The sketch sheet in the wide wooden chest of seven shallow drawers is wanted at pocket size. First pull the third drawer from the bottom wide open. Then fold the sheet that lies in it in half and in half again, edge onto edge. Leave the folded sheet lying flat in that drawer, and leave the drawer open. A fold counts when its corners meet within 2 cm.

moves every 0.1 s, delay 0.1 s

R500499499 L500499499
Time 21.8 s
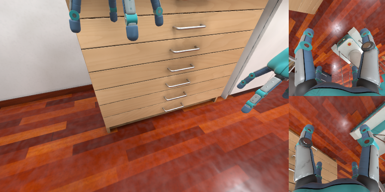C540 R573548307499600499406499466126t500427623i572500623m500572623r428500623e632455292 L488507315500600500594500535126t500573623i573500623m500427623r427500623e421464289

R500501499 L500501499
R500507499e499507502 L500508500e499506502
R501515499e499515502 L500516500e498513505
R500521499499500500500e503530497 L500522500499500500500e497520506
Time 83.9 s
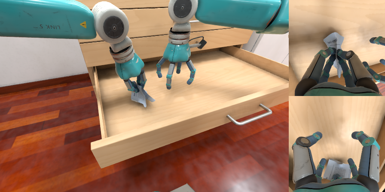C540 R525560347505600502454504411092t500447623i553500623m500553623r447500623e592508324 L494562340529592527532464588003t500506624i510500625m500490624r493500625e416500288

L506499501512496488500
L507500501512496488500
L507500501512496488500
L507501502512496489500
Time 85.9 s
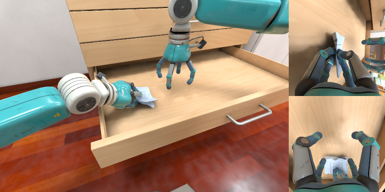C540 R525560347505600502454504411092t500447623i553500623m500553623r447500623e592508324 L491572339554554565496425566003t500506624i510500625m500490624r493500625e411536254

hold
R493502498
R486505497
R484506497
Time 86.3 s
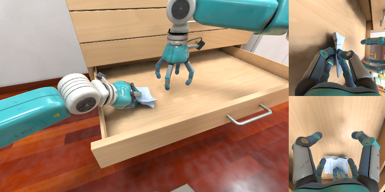C540 R522562347505600502454504411092t500447623i553500623m500553623r447500623e589510325 L491572339554554565496425566003t500506624i510500625m500490624r493500625e411536254

R484506497
R483507496
R484507496
R487507497
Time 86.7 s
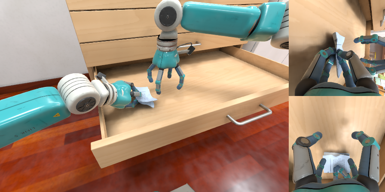C540 R515565345505600502454504411092t500447623i553500623m500553623r447500623e582513325 L491572339554554565496425566003t500506624i510500625m500490624r493500625e411536254

R491508498
R494508498
R496509498
R496509499
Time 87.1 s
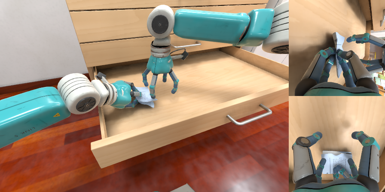C540 R512570345505600502454504411092t500447623i553500623m500553623r447500623e579515325 L491572339554554565496425566003t500506624i510500625m500490624r493500625e411536254

R496508499
R497507498
R497507498
R497506499
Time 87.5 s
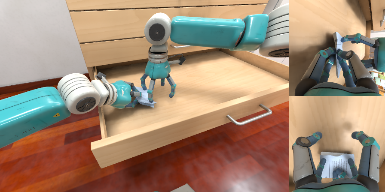C540 R510573344505600501454504411092t500447623i553500623m500553623r447500623e577517324 L491572339554554565496425566003t500506624i510500625m500490624r493500625e411536254

R498506499m500499500
R498506499
R499505499
R500503499
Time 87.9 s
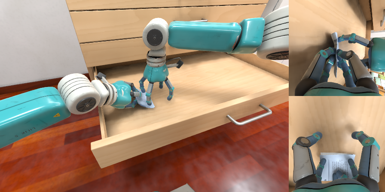C540 R509576344504600501454503411093t500447623i553500623m500554623r447500623e576518323 L491572339553554565496425566003t500506624i510500625m500490624r493500625e411536254

hold
Rm500498500
hold
Rr500500499
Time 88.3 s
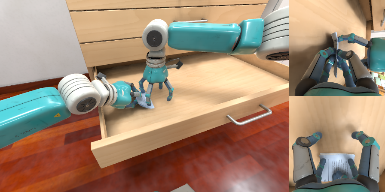C540 R509576344504600502454503411092t500447623i553500623m500553623r447500623e576518323 L491572339553554565496425566003t500506624i510500625m500490624r493500625e411536254

hold
hold
Rr500500501
Rr500500501
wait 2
Rm500498501
hold
Rr501500501
hold
Rr501500500
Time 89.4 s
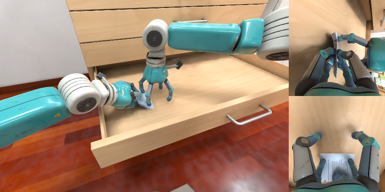C540 R509576344504600501454503411092t500447623i553500623m500553623r446500623e576518323 L491572339554554565496425566003t500506624i510500625m500490624r493500625e411536254

Rm500497500
Rr501500500
Lt500477483i466500472m500533474r531500474
Rr502500500 Lt500497494i486500488m500513489r509500490
Lt500522500i516500498m500484499r480500498
Lt500532501i528500498m500471499r471500499
Lt500530501i534500500m500467501r464500500
Rm500499500 Lt500519499i523500500m500478500r477500500
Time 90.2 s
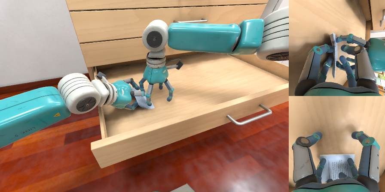C540 R509577344505600502454504411090t500447623i553500623m500551623r448500623e576518323 L491572339554554565496425566051t500533624i530500623m500469623r472500623e411536254

R500499500m500501500r499500500 Lt500507499i510500500m500491500r486500500
R499500501r499500500 Lt500502500i502500500m500493500r488500500
Rm500501500 Lr487500500
Li499500500m500492501r486500500
